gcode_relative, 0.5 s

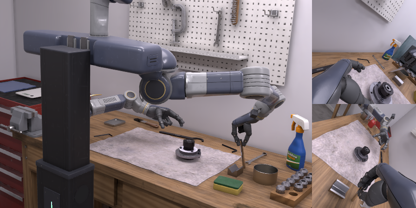R 505 -329 127, 11 0 -99, 1 100 0, 4, tips 14 34 124, 24 52 125, 6 53 125, -10 43 55, -22 42 50. L 524 19 118, -27 -84 -47, -95 30 0, 93, tips 15 7 124, 24 -101 125, 7 -101 125, -10 -40 66, -22 -39 59. Base. Camera -932 -956 677, 78 57 -26, 60 -80 4

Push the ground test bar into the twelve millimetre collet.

T1 G91 G1 X36.9 Y0.2 Z24.5 A0.0 B5.4 C0.1 S0.0
T1 M100 (thumb) 1.3 -4.4 0.8
T1 M100 (middle) 0.3 1.3 0.2
T2 G91 G1 X0.4 Y-0.1 Z-0.2
